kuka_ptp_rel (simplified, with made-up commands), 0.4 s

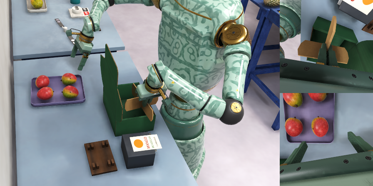R joints 58 64 -65 116 79 -92 88, 482 -325 918, 37 -7 -93, -17 -99 0, 110. L joints 58 43 -53 116 120 -117 1, 410 150 971, -7 -31 -95, 98 -19 -1, 3. Torso joints 343. Base. Camera 1072 905 1822, -50 -60 -62, -81 58 9

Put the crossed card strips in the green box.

R: PTP_REL {A1 0.04, A2 -0.04, A3 -0.02, A4 0.06, A5 0.02, A6 -0.12, A7 0.12}
L: PTP_REL {A1 0.24, A2 -11.12, A3 -3.03, A4 -6.04, A5 -3.38, A6 -1.86, A7 -2.29}
L: GRIP(0.0)
